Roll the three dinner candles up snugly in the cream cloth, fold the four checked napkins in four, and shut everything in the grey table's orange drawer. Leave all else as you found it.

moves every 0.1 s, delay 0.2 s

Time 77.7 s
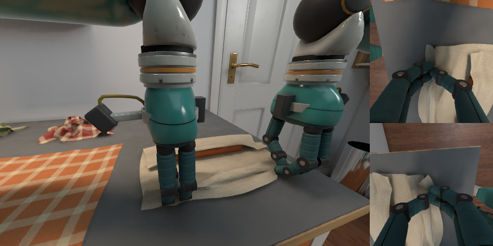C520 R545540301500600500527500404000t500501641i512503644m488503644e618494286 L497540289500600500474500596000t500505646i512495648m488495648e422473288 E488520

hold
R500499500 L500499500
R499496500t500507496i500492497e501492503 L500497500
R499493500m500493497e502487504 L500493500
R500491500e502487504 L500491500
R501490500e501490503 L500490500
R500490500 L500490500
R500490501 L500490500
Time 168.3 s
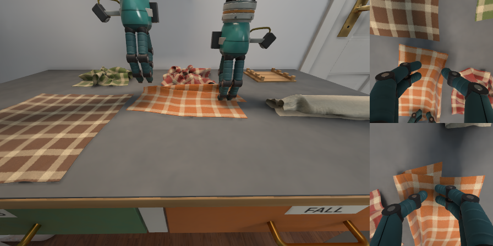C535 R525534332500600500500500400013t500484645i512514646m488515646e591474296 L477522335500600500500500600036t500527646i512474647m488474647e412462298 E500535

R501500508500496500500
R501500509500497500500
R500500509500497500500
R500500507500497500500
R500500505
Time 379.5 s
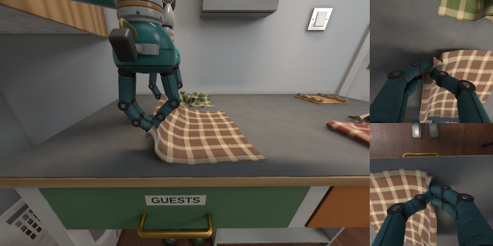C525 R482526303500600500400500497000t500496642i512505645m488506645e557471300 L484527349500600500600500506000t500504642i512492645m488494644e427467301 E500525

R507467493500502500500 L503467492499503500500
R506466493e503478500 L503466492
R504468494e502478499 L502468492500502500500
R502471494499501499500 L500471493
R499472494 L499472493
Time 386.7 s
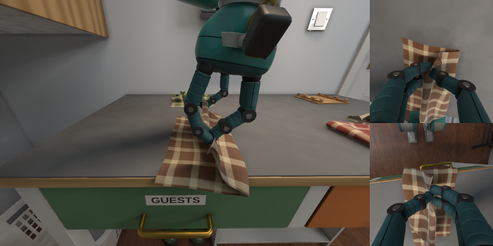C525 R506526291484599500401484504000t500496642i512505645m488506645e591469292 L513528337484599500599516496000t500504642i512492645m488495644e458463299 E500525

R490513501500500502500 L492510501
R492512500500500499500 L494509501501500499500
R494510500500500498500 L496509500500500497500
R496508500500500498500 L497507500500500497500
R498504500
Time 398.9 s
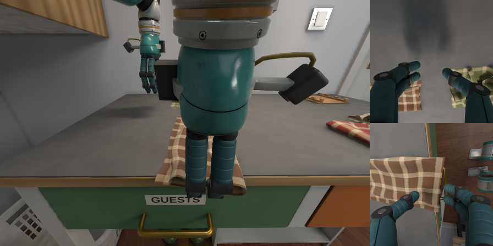C525 R503534284502596527495527404044t500469645i512530647m488530647e570464299 L473521362500600500516500599040t500529645i512472647m488472647e430459301 E500525

L498500501500496500500
R500501500
L500500500
hold
Rt500499500m500501500
R500503501
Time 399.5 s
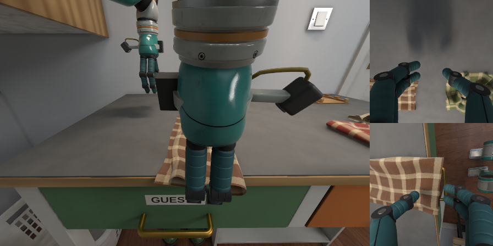C525 R503536284502596526494527404044t500469645i512530647m488530647e570466299 L472521363500600500507500600040t500529645i512472647m488472647e429459301 E500525

R500506502501500500500
R500507501
R500507501501500500500
R500507501501500500500
R500507501502500500500i500499500m500499500
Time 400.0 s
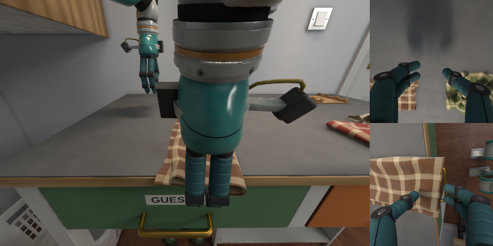C525 R503538285502596527494528404045t500468645i512530647m488530647e569467299 L471521363500600500507500600040t500529645i512472647m488472647e429459301 E500525

R501504503t500501500
R501501505501500500500t500500501
R501500506502500500500t500504499i500497499m500497499
R500500506t500503500i500498500m500497500
R500500506501500500500t500505499i500496500m500496500
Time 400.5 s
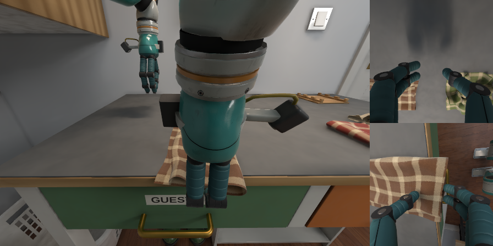C525 R503540286502595530494530405044t500469646i512529647m488530647e569469299 L472521363500600500507500600040t500529645i512472647m488472647e429459301 E500525

R500499506t500510498i500492499m500492499
R501498504497500500500t500516495i500487497m500487497
R500497502492500501500t500513496
R500497503490500501500t500506499i500493499m500492498
R500497504489500501500t500500501i500497500m500495499
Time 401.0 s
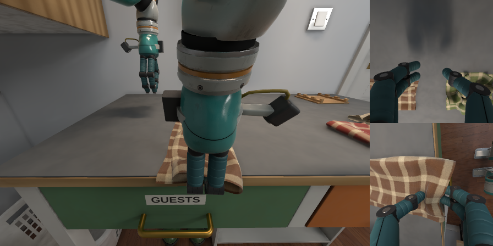C525 R503540289502596528495528404021t500483642i512520645m488522646e571468299 L471521363500600500507500600040t500529645i512472647m488472647e429459301 E500525

R500497503488500501500t500496502i500500501m500499500
R500497503488500501500t500493503i500504501m500503501
R501497502488500500500t500491503i500507502m500506502
R500497502488500500500t500495502i500504501m500503501
R500499500492500501500m500501501
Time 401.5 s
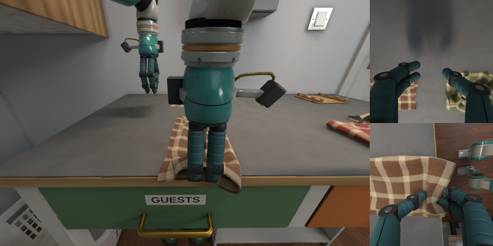C525 R503538290500600507494507400020t500481644i512518645m488519645e576467298 L472521363500600500507500600040t500529645i512472647m488472647e429459301 E500525

R500500499497499500500t500503500i500497500m500497500
R500500499499499500500t500504499
R500500499499500500500t500502500m500498500
R500500499499500500500t500502500i500498500m500498500
R500500499499499500500t500511496i500491497m500491497
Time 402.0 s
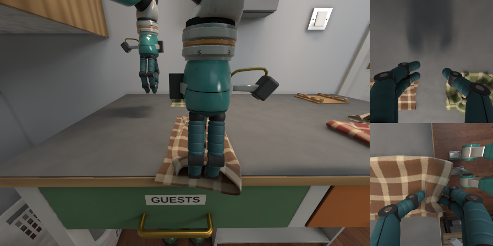C525 R503538289500600496495496400022t500480645i512519646m488519646e578468297 L471521363500600500507500600040t500529645i512472647m488472647e429459301 E500525

R500500499498499500500t500521491i500484494m500484494
R500500499t500522489i500482493m500482493
R500500498t500515493i500487495m500487495
R500500497t500510496i500490497m500491497
R500500497i500490496m500491497
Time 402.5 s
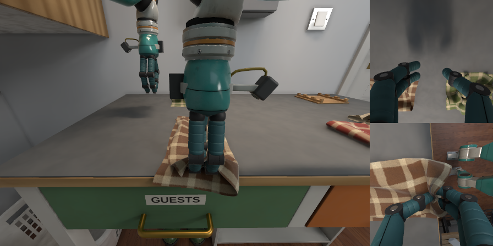C525 R503538289500600494496494400000t500496639i512507642m488506642e578469297 L471521363500600500507500600040t500529645i512472647m488472647e429459301 E500525

Rt500511495i500488496m500490497
Rt500512494i500488495m500490496
Rt500513494i500487495m500489496
Ri500487494m500489495
Rt500514493i500486494
Rm500488494
R500500502501500500500t500514492i500485493
R500500503502500500500m500487494
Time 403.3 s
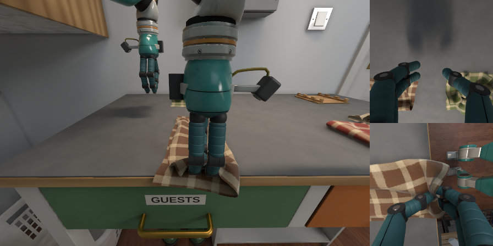C525 R503538288500600494496494400000t500497641i512507644m488505644e578469297 L472521363500600500507500600040t500529645i512472647m488472647e429459301 E500525

R500501504503500500500
R500501505503501500500
R499500505503501500500t500515492
R500500505
R500501505501500500500
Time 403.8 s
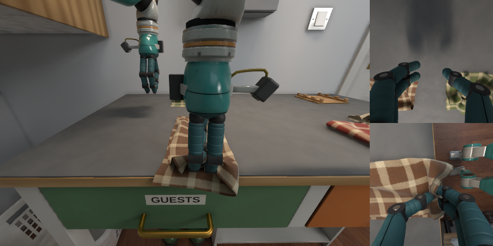C525 R503538290500600498495498400000t500497641i512507645m488505644e578468297 L472521363500600500507500600040t500529645i512472647m488472647e429459301 E500525

R500501506i500484493
R500501505
R500501505t500515491
R500501504m500486493e499497500
R500501503
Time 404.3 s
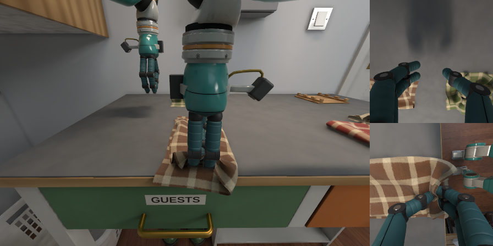C525 R503538293500600500495500400000t500497642i512507645m488505644e578468297 L471521363500600500507500600040t500529645i512472647m488472647e429459301 E500525

hold
Ri500484492
hold
hold
R500499497497500500500t500513492i500486493m500488494
R500498494495500500500t500504498i500494497m500496498
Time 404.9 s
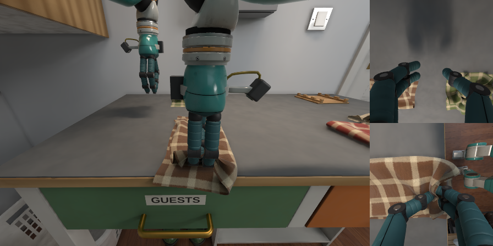C525 R503539294500600500495500400000t500497642i512507645m488505644e578468297 L471521363500600500507500600040t500529645i512472647m488472647e429459301 E500525

R500499494t500489503i500506501m500509502
R500500496499500500500t500488504i500507502
R499500497t500481504i500514502m500516502
R499500497t500492502i500506501m500507501
R500500497t500491500i500509500m500509500
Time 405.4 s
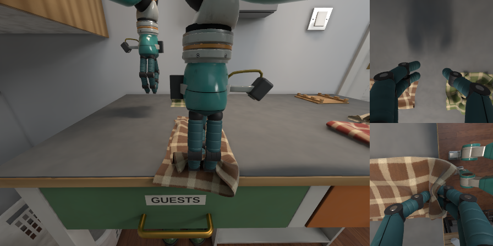C525 R503538291500600495495495400008t500487645i512512646m488512646e578468297 L472521363500600500507500600040t500529645i512472647m488472647e429459301 E500525

R500500497t500497500i500504500m500503500
R500500496t500493500i500508500m500507500
R500500496t500497500i500504500m500504500
R500500497t500493500i500507500m500507500
R500500497t500497500i500503500m500504500
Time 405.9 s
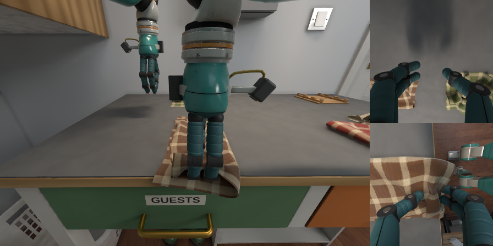C525 R503538290500600495495495400028t500477646i512522647m488522646e578468297 L471521363500600500507500600040t500529645i512472647m488472647e429459301 E500525

R500500497t500493500i500507500m500507500
R499500496t500497500i500503500m500504500
R499500496t500493500i500507500m500507500
R500499497t500497500i500503500m500503500
R500499497t500493500i500507500m500507500
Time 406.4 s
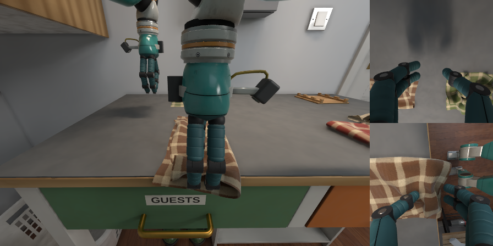C525 R503538288500600495495495400045t500469646i512530647m488531646e577468297 L471521363500600500507500600040t500529645i512472647m488472647e429459301 E500525

R500500497m500505500
hold
R500500499
hold
hold
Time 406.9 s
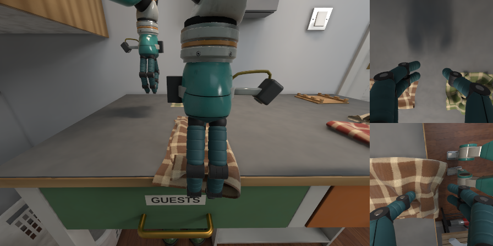C525 R503538286500600495495495400058t500462646i512537647m488537646e577468297 L471521363500600500507500600040t500529645i512472647m488472647e429459301 E500525

R500499500505499500500t500498500i500501500m500502500
R500499499511498500500t500497500i500503500m500503500
R500498498513498500500t500498500
R500498498512499499500t500497500i500503500m500503500
R500498499511499499500t500498500
R500499499511498500500t500497500i500503500m500503500
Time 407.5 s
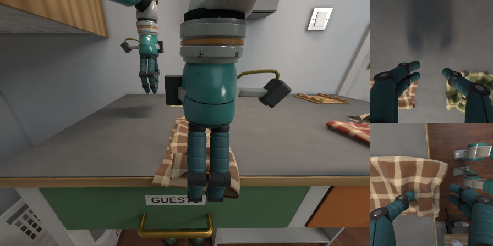C525 R503538286500600508497508400063t500459646i512540647m488540646e576467298 L471521363500600500507500600040t500529645i512472647m488472647e429459301 E500525

R500502499510499500500
R500504501510500500500t500496500i500504500m500504500
R500505502510500500500t500497500m500503500
R500506502509500500500t500496500i500504500m500504500
R500506502508500500500
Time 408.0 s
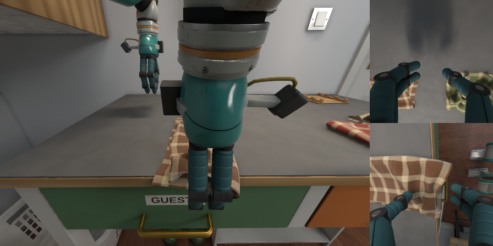C525 R503538286500597526499526403069t500456646i512543647m488543646e571467299 L471521363500600500507500600040t500529645i512472647m488472647e429459301 E500525

R500505501508500499500t500496500i500504500m500504500
R500505502508500499500
R500505503508500500500
R501503505
R500501507m500501500
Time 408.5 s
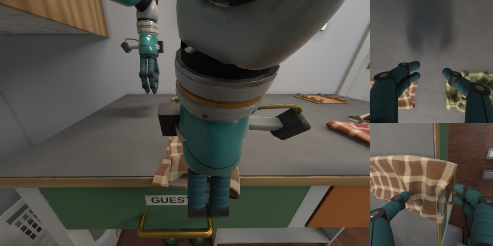C525 R503541288501590543499543410081t500451646i512548647m488548647e565469300 L471521363500600500507500600040t500529645i512472647m488472647e429459301 E500525

R500500509
R500500509
R500500508501500500500e504494501
R500499508t500501500m500499500
R500499504500500500500t500504500i500498500m500497500
